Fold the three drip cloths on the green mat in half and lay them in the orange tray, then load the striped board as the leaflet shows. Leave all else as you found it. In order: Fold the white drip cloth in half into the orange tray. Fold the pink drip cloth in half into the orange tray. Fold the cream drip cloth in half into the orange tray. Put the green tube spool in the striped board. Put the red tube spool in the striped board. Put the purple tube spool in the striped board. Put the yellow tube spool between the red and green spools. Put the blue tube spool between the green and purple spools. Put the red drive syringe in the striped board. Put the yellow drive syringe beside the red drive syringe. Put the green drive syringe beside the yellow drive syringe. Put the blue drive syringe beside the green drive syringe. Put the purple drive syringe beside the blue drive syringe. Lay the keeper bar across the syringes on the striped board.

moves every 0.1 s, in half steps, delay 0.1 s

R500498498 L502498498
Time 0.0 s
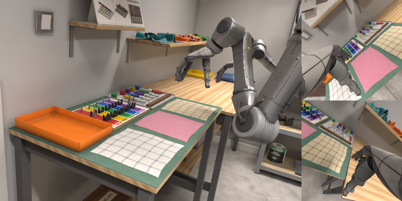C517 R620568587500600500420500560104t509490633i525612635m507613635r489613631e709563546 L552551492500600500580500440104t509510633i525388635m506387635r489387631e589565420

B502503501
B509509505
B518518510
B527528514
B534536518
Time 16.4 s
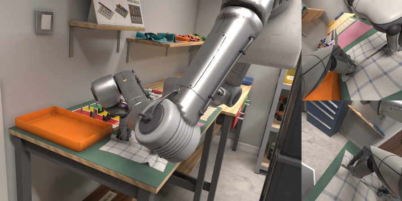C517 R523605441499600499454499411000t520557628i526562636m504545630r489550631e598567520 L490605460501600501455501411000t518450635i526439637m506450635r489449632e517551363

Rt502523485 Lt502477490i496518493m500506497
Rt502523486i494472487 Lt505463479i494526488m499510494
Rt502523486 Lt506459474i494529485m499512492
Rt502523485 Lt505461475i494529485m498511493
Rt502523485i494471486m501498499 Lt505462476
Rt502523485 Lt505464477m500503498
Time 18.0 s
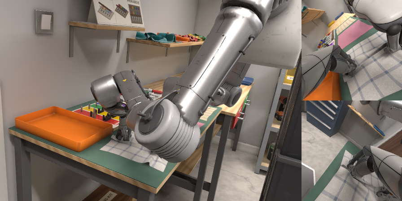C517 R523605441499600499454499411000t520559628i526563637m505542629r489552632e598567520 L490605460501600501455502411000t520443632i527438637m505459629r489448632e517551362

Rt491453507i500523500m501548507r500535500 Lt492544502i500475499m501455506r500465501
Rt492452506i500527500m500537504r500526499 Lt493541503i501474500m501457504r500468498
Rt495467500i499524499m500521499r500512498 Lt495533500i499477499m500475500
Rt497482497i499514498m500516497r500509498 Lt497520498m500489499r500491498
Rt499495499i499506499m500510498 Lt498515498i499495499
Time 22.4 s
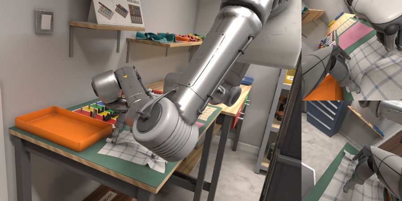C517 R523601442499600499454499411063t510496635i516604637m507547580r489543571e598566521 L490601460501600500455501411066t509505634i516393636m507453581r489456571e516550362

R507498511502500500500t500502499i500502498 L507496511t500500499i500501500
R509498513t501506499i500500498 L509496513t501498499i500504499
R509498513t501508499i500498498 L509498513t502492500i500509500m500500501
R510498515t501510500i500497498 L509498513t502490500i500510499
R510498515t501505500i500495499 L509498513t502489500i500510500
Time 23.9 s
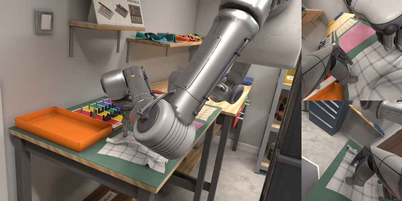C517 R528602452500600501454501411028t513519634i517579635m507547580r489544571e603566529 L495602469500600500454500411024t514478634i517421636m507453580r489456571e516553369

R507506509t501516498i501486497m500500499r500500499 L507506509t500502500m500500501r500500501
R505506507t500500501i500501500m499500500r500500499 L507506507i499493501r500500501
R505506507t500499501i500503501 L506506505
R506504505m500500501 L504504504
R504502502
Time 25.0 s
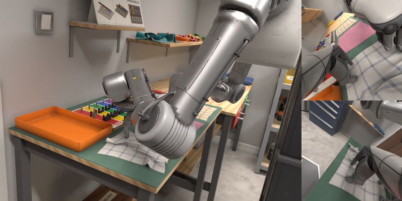C517 R529604454500600499454499411024t514523635i517579636m507547580r489544571e606565531 L496604471500600500454500411023t514477634i516422635m507453580r489457571e517554371

R504506502 L502502498
R502506500 L502502498
R502504500
R502504500 L502500500
hold
R502504500 L502500502
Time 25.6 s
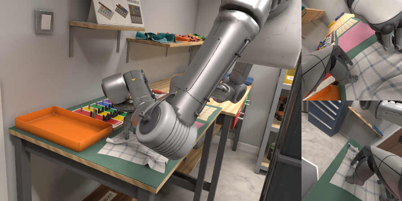C517 R529605454498600497454496411024t514522634i517579636m507547580r489544571e607565532 L496605471501600501455502411023t514477634i516422635m507453580r489457571e518554371

hold
R504504502t500501499 L502500502
R505504507 L504500504
R507502511 L507500511
R509502513 L508500515
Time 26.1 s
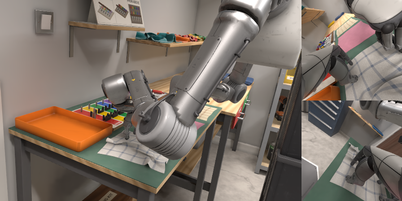C517 R530605455498600497454497411022t514525633i517579636m507547580r489544571e608565532 L496605472501600501455502411024t514477634i516422635m507453580r489457571e518555371

R510502515498500500500 L510500517
R512502517t499496501 L512500517
R512504519t499495501 L512500517
R512504521t499493502 L512500519
R512504521t498491502 L512502519502500500500t500497500
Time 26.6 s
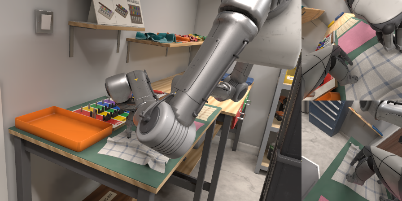C517 R532605458498600496454496411018t515529633i517579636m507547580r489544571e610564536 L498605476501600501455502411026t514479634i516422635m507453580r489457571e518556374

R512504519t498489502 L510502517t501496500
R512506519t498488502 L510502517
R510506517t498486502 L510502517t501492499
R508506517t497485502 L509500513t501491499
R509506513t497484502 L507500509t502491499
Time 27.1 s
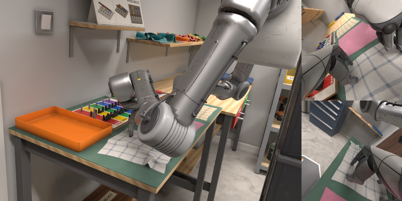C517 R534605462498600496454496411018t515529633i517579636m507547580r489544571e612563539 L500605479501600501455502411027t513480634i516422635m507453580r489457571e518557378

R507506511t497483502 Lt501493499
R505506507t497483501
Rt497483501 L502500502t500498500
Rt497483501 Li500499500
Rt497484500 Lt500501500
Lt500501500
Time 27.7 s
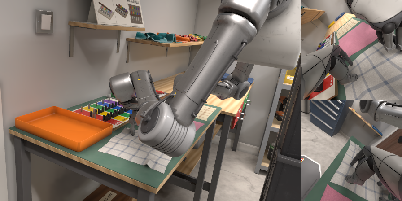C517 R534605463498600496454496411023t514524634i517579636m507547580r489544571e613563540 L501605480501600502455502411020t515473634i516422635m507453580r489457571e519557378

R504502504 L502496500t500502500
R502498502502500500500t498486500 L500490498498500502500t499504500i500499500
R500492498504500498500i499501500 L498486496496500504500
R497488494504500498500t499497500i499498500 L499484494496502504500t499504500i500499500
R494488485504500498500t502515499i501490498m500500499r500500499 L496486485496502502500i500499500
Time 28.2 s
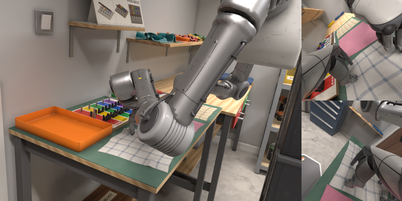C517 R534605463499600498454498411038t512509634i517579636m507547580r489544571e612563540 L500604480500600501455500411024t514476634i516421635m507453580r489457571e518557378

R490492479t501504500i500503500m499500500r500500501 L490492479t500502500i500498500
R485494468t501504500r500500501 L484496466t500502500
R480496460t500502500m500500501r500500501 L480498458i500498500
R479498453t501503500i500504500 L479496453t500502500i500498500
R481498456t500502500 L479498455t500502500
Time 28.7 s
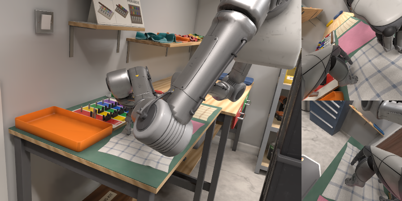C517 R530603457500600500454500411032t513516634i516581636m506547580r489544572e606564534 L497602473499600499454499411028t514480634i516418635m507453580r489457571e516554373

R486498464 L484500464
R489500475 L489502475i500499500
R494506483 L494506483
R497510490 L497510490
R499512492 L499510494
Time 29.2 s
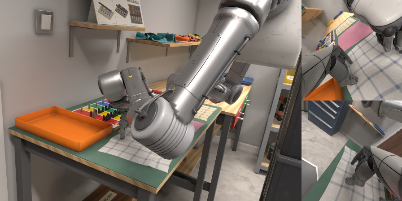C517 R526603448500600500454500411031t513518634i517583636m507547580r489544572e601566527 L493603465499600499454499411031t513481634i516417635m507453580r489457571e515551366

R501510494 L500508496
L502506498
hold
hold
Ri500501500
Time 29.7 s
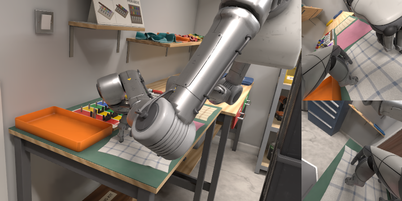C517 R526605447500600500454500411031t513518634i516583635m507547580r489544572e601566526 L492605464500600499454499411031t513481634i516416635m507453580r489457571e516551366

hold
R502502500i499502500 L502500500
R502504500 L502502500
R502506500 L502506500
L502506500
Ri500503500 L502508500
hold
Rt500502500
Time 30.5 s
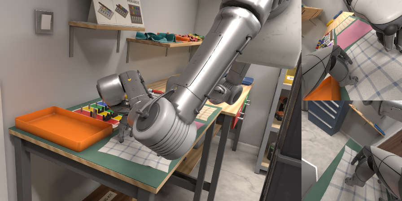C517 R526605447499600500455500411031t513517634i516582635m507547580r489544572e601566526 L492605464500600499454499411030t513481634i516417635m507453580r489457571e516552366

L500506498
Li500498501
Ri499504501
Li499497501
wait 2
R502500502t501503500i500505500 L500502498
R504494504498500500500 L500496498500498500500
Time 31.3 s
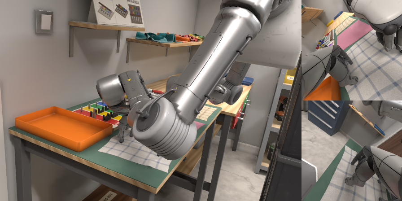C517 R526605447499600500455499411031t513517634i516583636m507547580r489544572e601566526 L492605464500600500454500411030t513481634i516418635m507453580r489457571e516552366

R504494504 Li500497500
R506496505t500499500i500499500 Li500498500
R507500507i500497500 L504498500i500501500
R507504507 L504500500
Rt500499500
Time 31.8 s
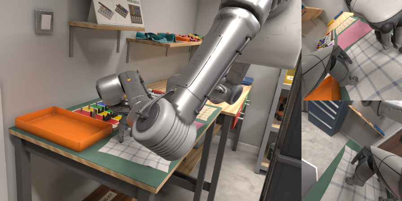C517 R526605448499600499455499411031t513519634i516585636m507547580r489544572e602566527 L492605464500600500455500411032t513482634i516415636m507453580r489457571e516552365

Ri500499500
L502502500i501501499
Rt500499500
L502500500i501502500
R502502502t500498500 L502502500t500501500i500501500
R502506502 Lt500495500i500506500m500500499r500500499
R502508502 L502504500t501489499i501511499m500500497r500500497
L502506500t501486498i502515498m500500496r500500497
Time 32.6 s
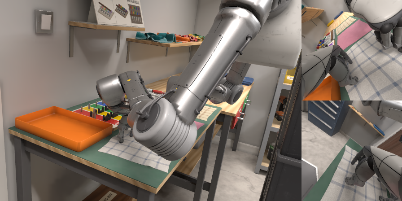C517 R527605448499600499454499411030t513519634i516584636m507547580r489544572e602566528 L492605464500600500455500411031t513481634i516416635m507453580r489457571e516552365

R502508502 Lt500491499i501512499r500500497
Rt499497501 Lt500498500i501508499m500500497r500500497
Lt499502501i500505500m500500497r500500497
Lt499503501i500504500m500500497r500500497
L500506496i500503500m500500497r500499498
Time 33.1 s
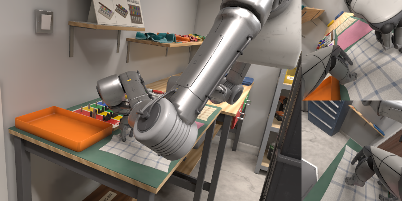C517 R527605448499600499454499411030t513519634i516584636m507547580r489544572e602566528 L493605465500600501455501411017t515470633i516422635m507453575r489457566e516552366

R502506502i500499499 Lm500500499r500499500
Lt499502500m500500501r500499501
Rt499496500 Lm500500503r500500502
Li500502500m500500503r500500503
Ri500501501 Lm500500503r500501503
Lt499502501
